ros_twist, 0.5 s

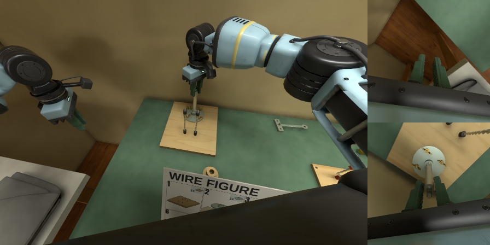R 650 -144 150, 0 0 -100, -48 87 0, 22. L 538 281 162, -1 0 -100, -99 -17 1, 17. Base. Head -10 52. Camera 202 -13 530, 61 -11 -79, -17 -98 0

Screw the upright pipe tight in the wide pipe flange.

right_twist: {linear: {x: 0.000, y: 0.001, z: -0.002}, angular: {x: 0.00, y: 0.00, z: 1.23}}
right_gripper: {position: 0.022}
left_twist: {linear: {x: 0.000, y: 0.000, z: 0.000}, angular: {x: 0.00, y: 0.00, z: 0.00}}
left_gripper: {position: 0.017}
cmd_vel: {linear: {x: 0.000, y: 0.000}, angular: {z: 0.000}}
head: {pan: 0.00, tilt: 0.00}
